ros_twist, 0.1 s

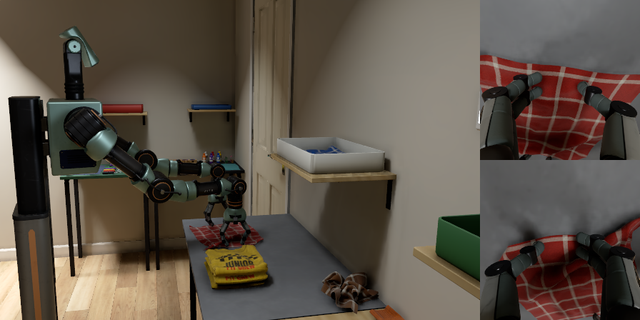R 619 -130 782, 1 5 -100, -96 29 0, 45, tips 0 -31 146, 12 31 147, -12 31 147. L 638 121 786, 1 -5 -100, 99 12 0, 50, tips 0 34 146, 12 -33 147, -12 -33 147. Base. Camera 7 -1640 1413, 38 91 -18, 92 -39 1

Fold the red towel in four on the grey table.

right_twist: {linear: {x: 0.004, y: 0.026, z: -0.003}, angular: {x: 0.00, y: 0.00, z: 0.00}}
right_gripper: {position: 0.045}
right_thumb: {thumb_x: 0.000, thumb_y: 0.000, thumb_z: 0.000}
right_index: {index_x: 0.000, index_y: 0.000, index_z: 0.000}
right_middle: {middle_x: 0.000, middle_y: 0.000, middle_z: 0.000}
left_twist: {linear: {x: 0.002, y: -0.001, z: -0.014}, angular: {x: 0.00, y: 0.00, z: 0.00}}
left_gripper: {position: 0.050}
left_thumb: {thumb_x: 0.000, thumb_y: 0.000, thumb_z: 0.000}
left_index: {index_x: 0.000, index_y: 0.000, index_z: 0.000}
left_middle: {middle_x: 0.000, middle_y: 0.000, middle_z: 0.000}
cmd_vel: {linear: {x: 0.000, y: 0.000}, angular: {z: 0.00}}
